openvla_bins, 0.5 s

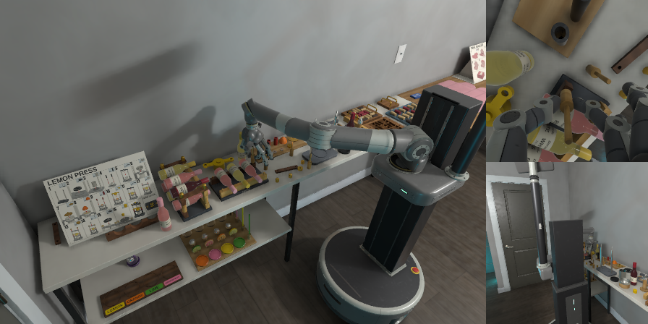R 54 -36 1667, 5 80 60, 87 26 -42, 15, tips 0 -21 175, 30 96 176, 0 17 177, -30 94 176. Base. Camera 1906, -1 -79 -62

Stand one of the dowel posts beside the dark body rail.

128 135 133 128 128 128 2 128 110 137 128 128 128 128 155 144 128 128 128 128 128 128
